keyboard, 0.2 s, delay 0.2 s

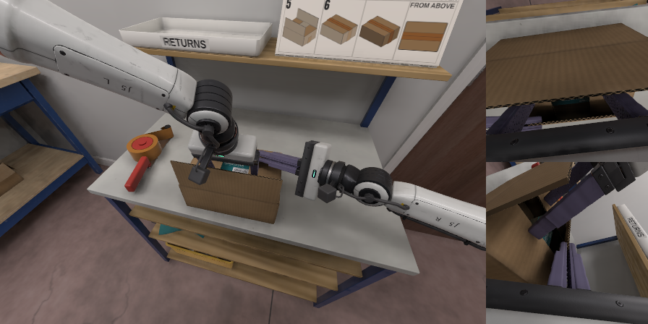R 49 353 367, -80 21 56, 11 -87 48, 3. L -29 381 332, 7 94 34, -98 0 20, 108. Base. Head 3 46. Camera 1295, 0 72 70, 100 0 0

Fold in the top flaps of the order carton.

R> f7 s2 i5 l1 x3 L> r39
